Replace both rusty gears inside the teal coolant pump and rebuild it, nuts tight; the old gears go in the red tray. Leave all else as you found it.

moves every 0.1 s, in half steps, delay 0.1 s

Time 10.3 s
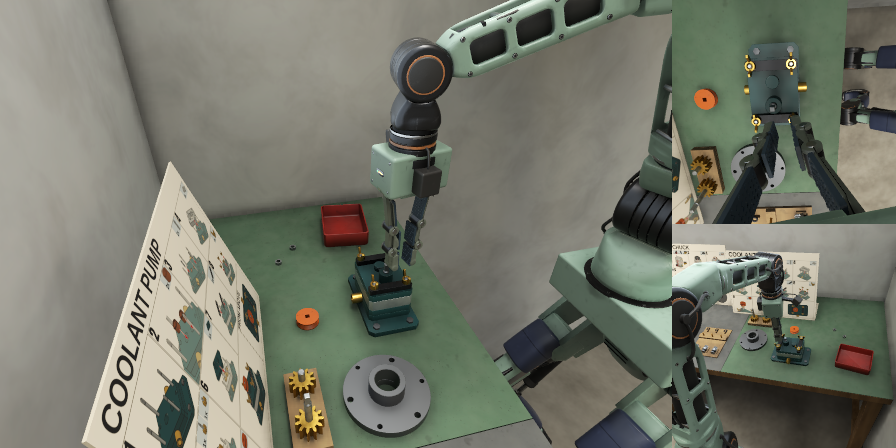C533 R524599377499600500594501535020e608504380

hold
hold
hold
R498508499
R498516499501498498500
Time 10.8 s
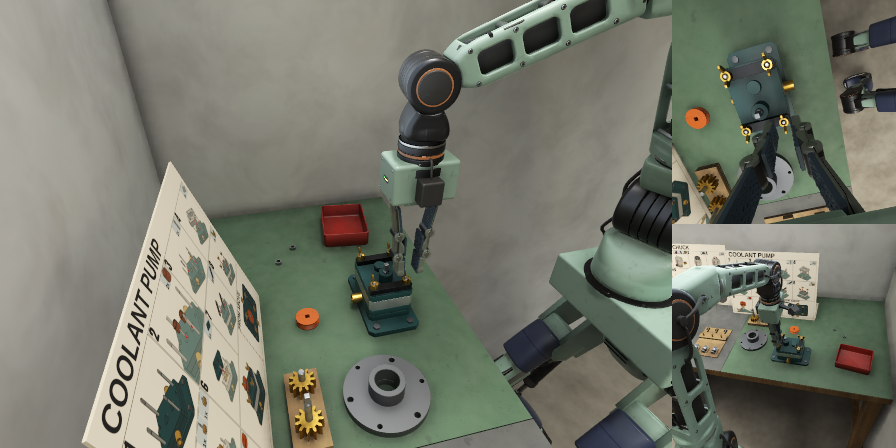C533 R526602377500600500598500522020e610504380

R500520500
R500518500
hold
hold
R500500500500500500480
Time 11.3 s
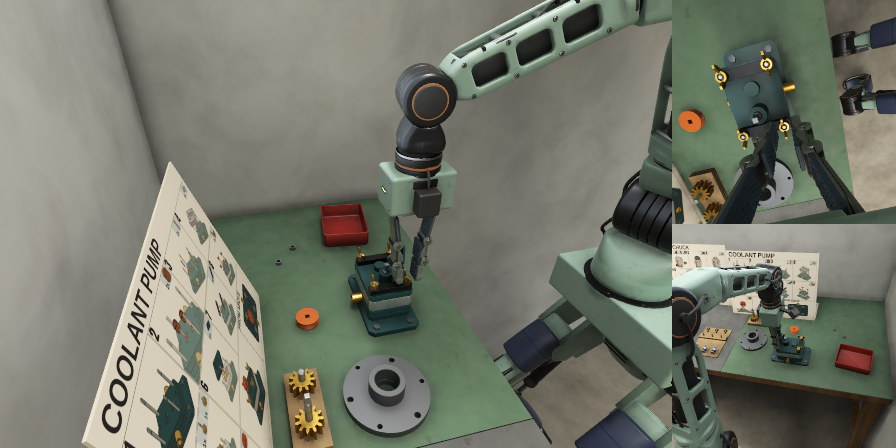C533 R526605377501600500597499523020e608504379

hold
hold
hold
hold
hold
